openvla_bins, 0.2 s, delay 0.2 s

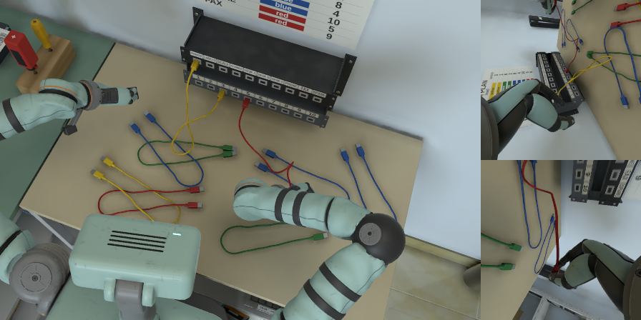R 177 122 1150, 63 64 44, 51 -77 38, 3, tips 13 27 104, 13 49 105, 5 37 56. L -274 -160 1141, -2 -29 96, -100 -2 -2, 13, tips 13 -21 104, 13 -58 105, 6 -36 62. Base. Camera 1219, 3 -42 -91

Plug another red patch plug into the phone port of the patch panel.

118 99 126 129 108 86 0 129 128 128 128 128 128 128 129 127 128 128 128 128 128 128 42 128 128 128 128 128 128 128 128 128 128 128 128
